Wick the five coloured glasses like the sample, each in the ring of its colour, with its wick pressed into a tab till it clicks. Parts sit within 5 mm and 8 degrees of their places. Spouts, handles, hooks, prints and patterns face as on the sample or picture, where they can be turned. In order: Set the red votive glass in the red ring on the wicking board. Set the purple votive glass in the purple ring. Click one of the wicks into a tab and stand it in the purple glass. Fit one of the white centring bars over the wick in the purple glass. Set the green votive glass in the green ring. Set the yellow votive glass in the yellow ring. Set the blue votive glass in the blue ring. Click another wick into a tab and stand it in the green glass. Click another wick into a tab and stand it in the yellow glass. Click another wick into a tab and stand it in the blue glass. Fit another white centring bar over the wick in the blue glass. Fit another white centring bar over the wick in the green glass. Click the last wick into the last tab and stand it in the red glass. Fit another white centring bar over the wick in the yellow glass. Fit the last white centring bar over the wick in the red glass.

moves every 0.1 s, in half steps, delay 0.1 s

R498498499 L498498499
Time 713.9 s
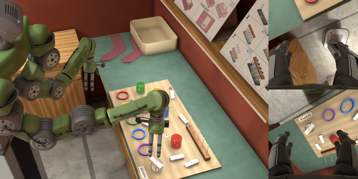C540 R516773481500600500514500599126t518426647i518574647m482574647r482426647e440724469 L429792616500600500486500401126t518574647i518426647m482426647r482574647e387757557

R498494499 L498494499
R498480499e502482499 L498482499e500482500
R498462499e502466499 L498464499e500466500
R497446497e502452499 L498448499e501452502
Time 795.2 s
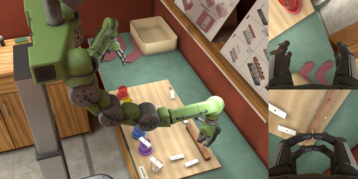C540 R581801502500600500568500573000t519492630i518506630m482505629r482494629e505739487 L459783654500600500403500523126t518574647i518426646m482426647r482574647e425739587

R498480499
R498462499
R496448501
R490446503
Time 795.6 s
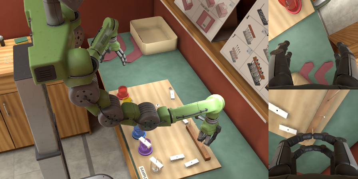C540 R581798502501600500568500573000t519492630i518506630m482505629r482494629e505738487 L459783654500600500403500523126t518574647i518426646m482426647r482574647e425739587

R470452519500498500500
R444466537
R422478553501496502500 L498498499
R410482563501494502500
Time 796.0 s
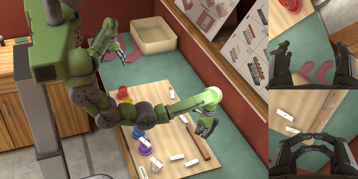C540 R575789506501600500568499574000t519492630i518506630m482505629r482494629e500739488 L459783654500600500403500523126t518574647i518426646m482426647r482574647e425739587

R403488567501494502500
R402492565501494502500
R402494565499494502500
R404494565499492502500
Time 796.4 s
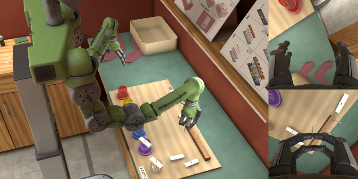C540 R557786519501600501565499576000t519492630i518506630m482505629r482494629e487744491 L459783654500600500403500523126t518574647i518426646m482426647r482574647e425739587

R404494566501492502500
R404496566501492502500
R402496565501494502500
R402494565501494502500i501487492
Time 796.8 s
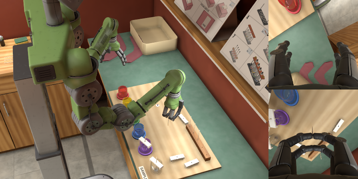C540 R535785535501600500560500580000t519492630i518506630m482505629r482494629e473747494 L459783654500600500403500523126t518574647i518426646m482426647r482574647e425739587

R404494565501492502500i501487492
R406494564501492502500i501487492
R406494564501494502500i501487492
R404492565501494502500i502487492
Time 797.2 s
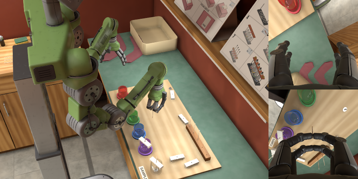C540 R516783548500600500556500583000t519492630i518506630m482505629r482494629e465748497 L459783654500600500403500523126t518574647i518426646m482426647r482574647e425739588

R404492565501492502500i502487492
R404494565501492502500t499509495i502487492
R404498565502494499500i502487492
R405502562502494499500i502487492
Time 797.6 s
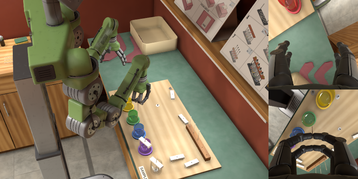C540 R499782561500600499552500585000t519492630i518506630m482505629r482494629e460747500 L459783654500600500403500523126t518574647i518426646m482426647r482574647e425739588

R409512561501494502500i502486491
R416522557501494502500i502486491
R441536540i502486491
R465542522502498501500i502486491
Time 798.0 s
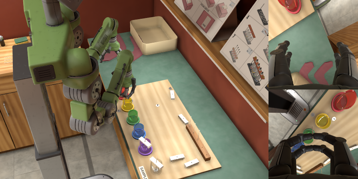C540 R480785574501600499549501587000t518492630i518506630m482505629r482494629e456750506 L459783654500600500403500523126t518574647i518426646m482426647r482574647e425739587

R485530506i502486491
R496512499i502486491
R499502496i502486491
Ri502486491
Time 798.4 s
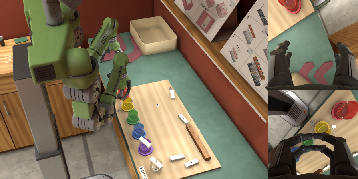C540 R476791577500600500548500588000t518492630i518506630m482505629r482494629e454754507 L459783654500600500403500523126t518574647i518426646m482426647r482574647e425739587

Ri502486491
Ri502486491
Ri502486491
Ri502486491
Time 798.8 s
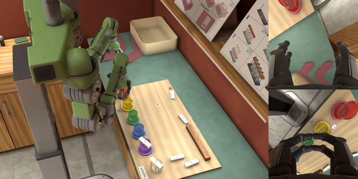C540 R476791577500600500548500588000t518492630i518506630m482505629r482494629e454754507 L459783654500600500403500523126t518574647i518426646m482426647r482574647e425739587

Ri502486491
Ri502486491
R501500496i502486491
R500500494i502486491
Ri502486491
Ri502486491
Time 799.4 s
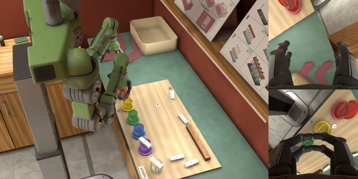C540 R476791576500600500548500588000t518492630i518506630m482505629r482494629e454755507 L459783654500600500403500523126t518574647i518426646m482426647r482574647e425739587

R499498498i502486491
Ri502486491
Ri502486491
Ri502486491
Ri502486491
Ri502486491
Ri502486491
Ri502486491
Ri502486491
R496502499i502486491
R488510501i502486491
R484520502501498498500i502486491
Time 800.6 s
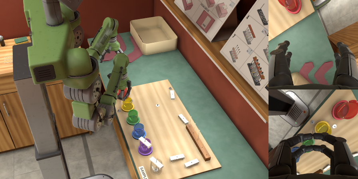C540 R476792577500600500548500588000t518492630i518506630m482505629r482494629e454755507 L459783654500600500403500523126t518574647i518426646m482426647r482574647e425739587

R485526504i502486491e493510496
R488526503501498498500i502486491e494508493
R492520500i502486491e495506495
R495518497502500499500i502486491
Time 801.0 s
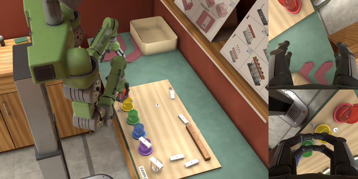C540 R473797578501600500547499588000t518492630i518506630m482505629r482494629e453757506 L459783654500600500403500523126t518574647i518426646m482426647r482574647e425739587

R497516497i502486491
R499512498i502486491
Ri502486491
Ri502486491
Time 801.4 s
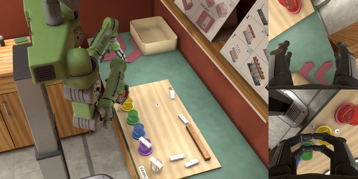C540 R473800578501600501547498588000t518492630i518506630m482505629r482494629e453758505 L459783654500600500403500523126t518574647i518426646m482426647r482574647e425739587

Ri502486491
Ri502486491
R499500496i502486491
R499506496i502486491
R499508498i502486491
R499510498i502486491
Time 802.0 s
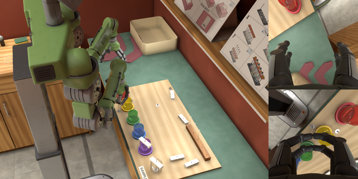C540 R473801578501600501547498588000t518492630i518506630m482505629r482494629e453758505 L459783654500600500403500523126t518574647i518426646m482426647r482574647e425739587

R499508498i502486491
Ri502486492
Rt500508495i502486492
Ri502486492
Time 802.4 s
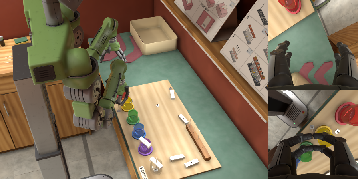C540 R473802578501600501547498588000t518492630i518506630m482505629r482494629e453759505 L459783654500600500403500523126t518574647i518426646m482426647r482574647e425739588

Ri502486492
Ri502486492
Ri502486491
Ri502486491
Ri502486491
Ri502486492
Ri502486492
Ri502486492
Ri502486491
R497498497i502486491
R497486497i502486491
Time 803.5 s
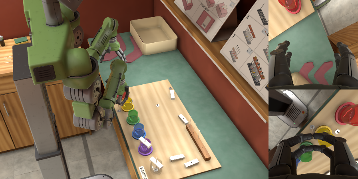C540 R473802578501600501547498588000t518492630i518506630m482505629r482494629e453759505 L459783654500600500403500523126t518574647i518426646m482426647r482574647e425739588

R499468496i502486491
R499450496i502486492
R501428496i502486492
R500408494i502486491
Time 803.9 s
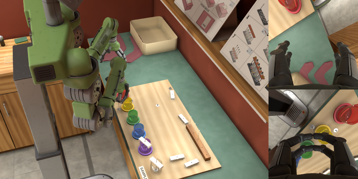C540 R473796578501600501547498588000t518492630i518506630m482505629r482494629e453757506 L459783654500600500403500523126t518574647i518426646m482426647r482574647e425739588

R506394492i502486491
R513390486i502486491
R521404478i502486491
R527426470i502486491
